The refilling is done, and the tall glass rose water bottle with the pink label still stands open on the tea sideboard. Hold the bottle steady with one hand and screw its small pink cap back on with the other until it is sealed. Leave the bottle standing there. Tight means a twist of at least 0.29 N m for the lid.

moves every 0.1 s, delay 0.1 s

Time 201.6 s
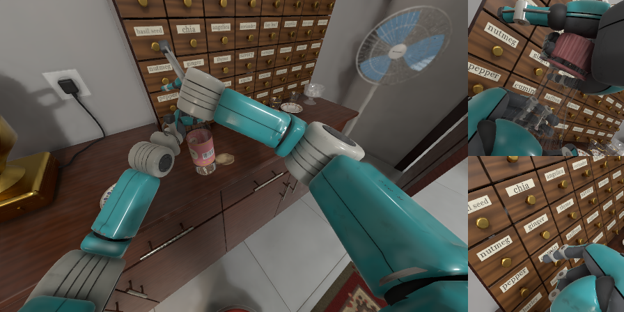C543 R466530344416526548549500587033t510497582i514565583m504515550r495512549l481565570e532540293 L480546339583500555554518418017t512489582i513461581m501463582r492456580l481442571e447570257

hold
Rm500502497r500501496 Lt497478495i500512495m500505497r501505499l500502500
R500499499m500501500r500501500 L498503499t500500501i500501500m499500500r501500500l500501500
Rt500498500i500502500m500502501r499502501l500502499 Lt500502500i499498500m499498500r500498500
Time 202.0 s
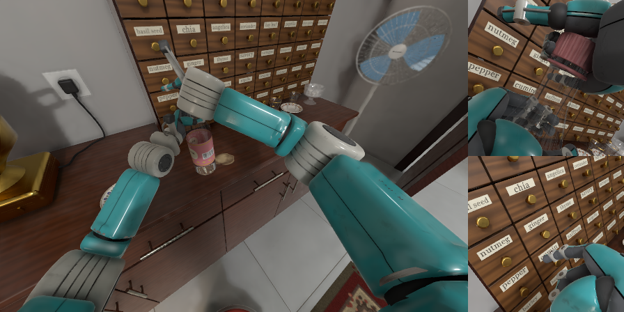C543 R466530344416527547549500587033t510497582i514565583m504515550r495511549l481565570e532540294 L479546339583500555554518418018t512489581i514461581m503463582r492455580l481440571e447570257

R500499498t500495499i500505499m500504502r499502502l500503498 L498501498t499502500i499496500m499496500r500496500l500496500
Rt500495499m500511511r499511511l500503498 Lt497507500i499487501m499485499r500492500l500495499
R500499497500503500500m500541528r498541527 L498500498t496515499i500473500m499470499r500481501l500492496
R500500498t500499500i500501500m499562524r497561523 Lt495516498i500476500m500473500r499480500l500493496
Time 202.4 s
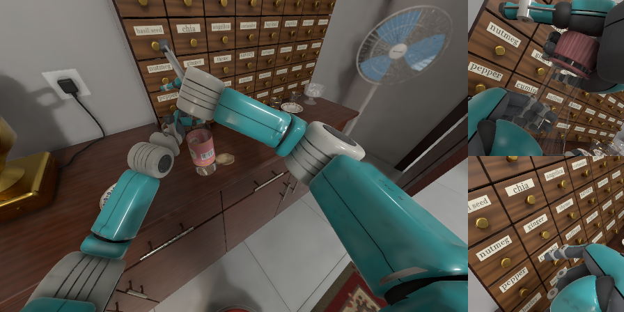C543 R467530343416526548550500587040t510493581i514569582m504518555r494514554l481566569e533540293 L479547339583501556555517418031t514496582i513454582m502456583r492451580l482435570e448570257

R500500498m499541515r499546514 L500499498t495512496m501483499
Rm500517502 L500498498t496505497m501495499r500494499
R501499497m500500501 L500498498t497501499l500501501
R501499497t499501500m500500501 L499499497t499498500r500499500
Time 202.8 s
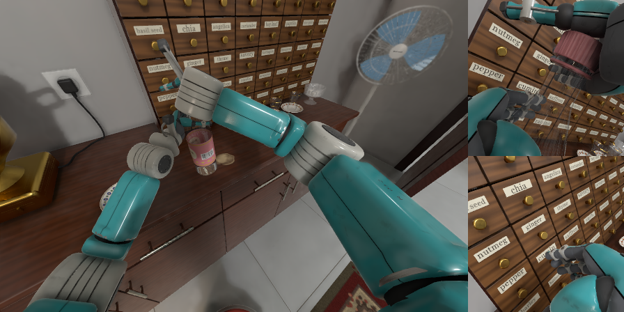C543 R467530343417527550552500586063t510491581i514570582m503569582r492569580l482567569e533540293 L479547339582500557556517419063t509513579i513430582m502430582r492431581l482429566e448571256

R503499496 L497499496t499496501
R505498494m500501500 L495498495t500494502
R508497492 L492498493t501495502
R514494488 L487497489t502498502
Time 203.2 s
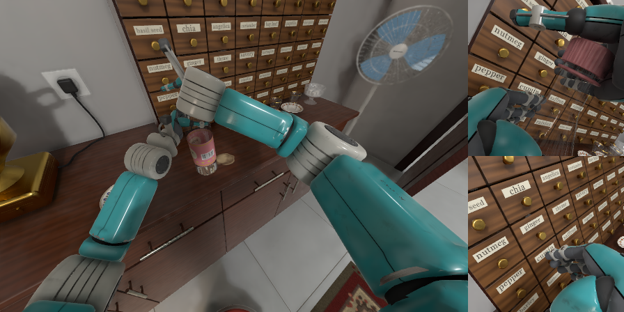C543 R468530342417527550552500586063t510492581i514570582m503569583r492570580l481567568e534540293 L478546338582500557556517419063t508510579i513430582m502430582r492430581l482431567e447571255

R520492484 L481496485
R524491480 L476495481
R527491479 L472495479
R526491480e526498496 L471495479
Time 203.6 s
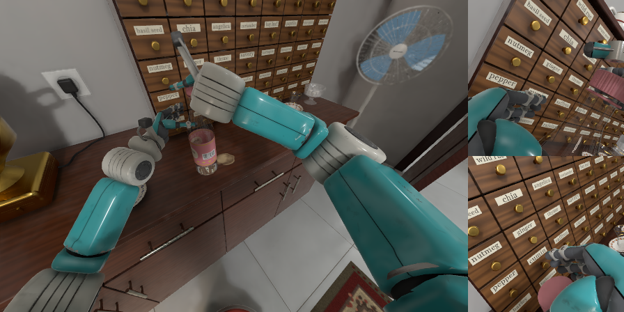C543 R476527336417526550552500586063t510492581i514570582m503569583r492570580l481568568e541541293 L470545333582500557556517419063t510508581i513430582m502430582r492430581l482431567e440571251

R524492481e522495496 L474496481
R517494486 L481497486
R511496491 L489498491
L495498495
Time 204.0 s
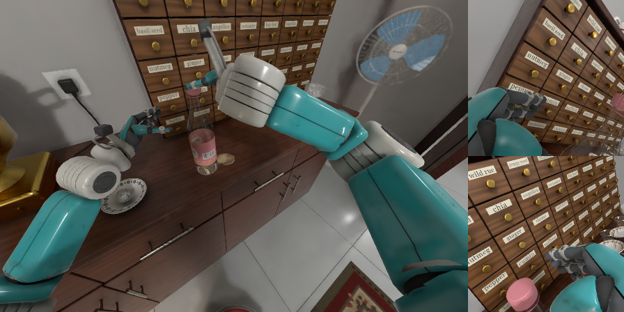C543 R485524329417526550552500586063t510492581i514570582m503569583r492570580l481568568e551539292 L459543326582500557556517419063t510508581i513430582m502430582r492430581l482431567e430570244

R502499498
hold
hold
hold
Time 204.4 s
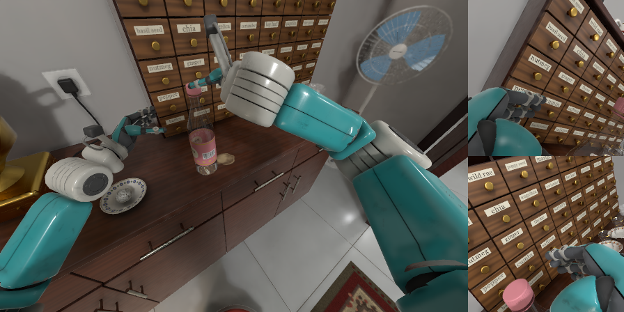C543 R487523329418527550552500585063t510492581i514570582m503569583r492570580l481568568e552539291 L458543325582500557556517419063t510508581i513430582m502430582r492430581l482431567e429569243

hold
R501499500
hold
hold
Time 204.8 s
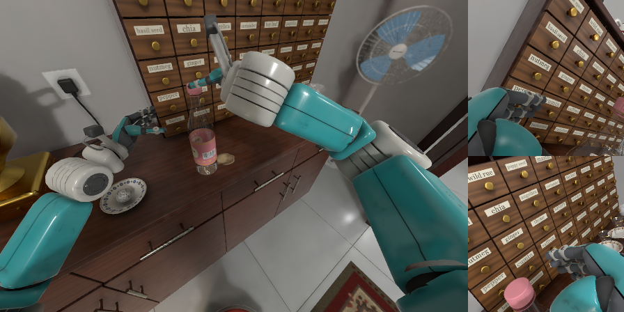C543 R487523329417527550552500586063t510492581i514570582m503569583r492570580l481568568e552539291 L458543325582500557556517419063t510508581i513430582m502430582r492430581l482431567e429569243

R500499499
hold
hold
hold
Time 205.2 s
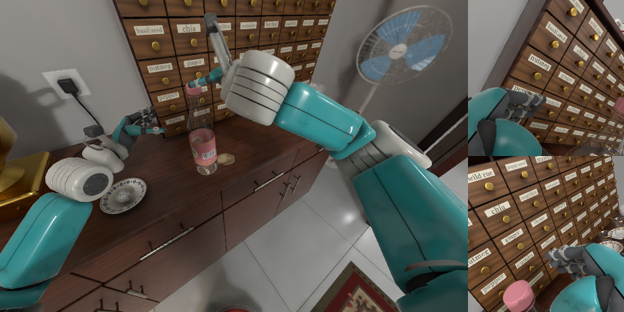C543 R487523329417526550552500586063t510492581i514570582m503569583r492570580l481568568e552539291 L458543325582500557556517419063t510508581i513430582m502430582r492430581l482431567e429569243

hold
hold
hold
hold
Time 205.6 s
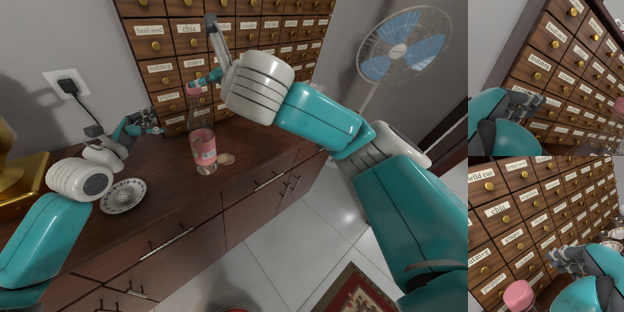C543 R487523329417526550552500586063t510492581i514570582m503569583r492570580l481568568e552539291 L458543325582500557556517419063t510508581i513430582m502430582r492430581l482431567e429569243

hold
hold
hold
hold
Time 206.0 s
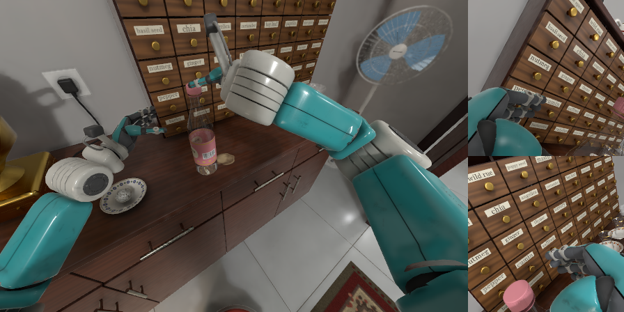C543 R487523329417526550552500586063t510492581i514570582m503569583r492570580l481568568e552539291 L458543325582500557556517419063t510508581i513430582m502430582r492430581l482431567e429569243

hold
hold
hold
hold
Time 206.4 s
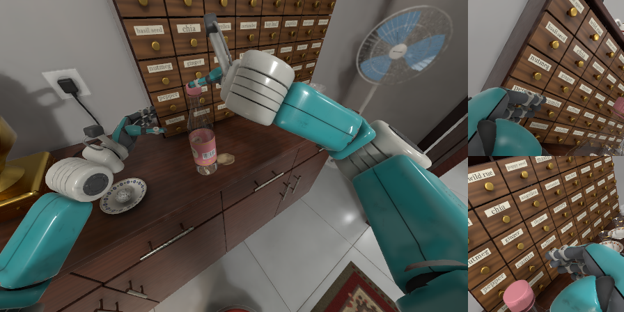C543 R487523329417526550552500586063t510492581i514570582m503569583r492570580l481568568e552539291 L458543325582500557556517419063t510508581i513430582m502430582r492430581l482431567e429569243

hold
hold
hold
hold
